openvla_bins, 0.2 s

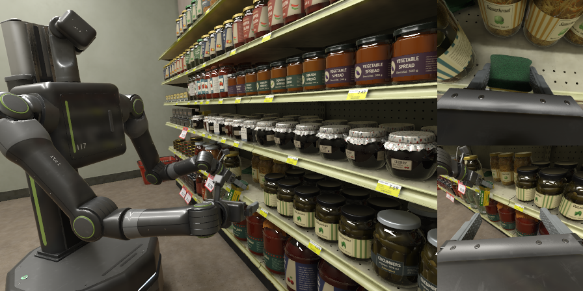R 55 177 818, 43 1 90, 90 0 -43, 110. L 96 177 1216, 75 54 39, 38 14 -92, 69. Camera 411, -8 -98 -17

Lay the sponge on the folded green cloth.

128 128 128 128 128 128 255 126 128 132 128 128 128 158
